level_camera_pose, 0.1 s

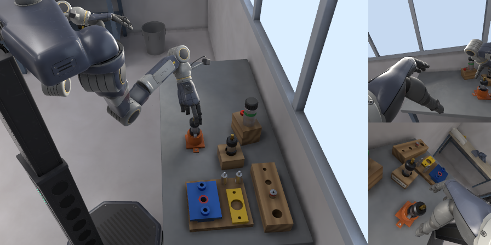R 10 905 960, 4 100 4, 28 3 -96, 96, tips 15 -13 123, 24 105 125, 6 106 125, -10 40 66, -21 39 60. L -294 705 1225, 57 76 -30, -79 43 -43, 96, tips 15 12 123, 21 -106 124, 4 -106 125, -13 -107 122, -28 -104 102. Base. Camera 1085, -2 71 71, 100 3 0
R503726490504600504528503404096t500500500i500500500m500500500r500500500l500500500 L427676556557576470421543457096t500500500i500500500m500500500r500500500l500500500 B500500500

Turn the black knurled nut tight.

R501721488510599509539504408096t500500501i500501500 L426676556557576470421543457096
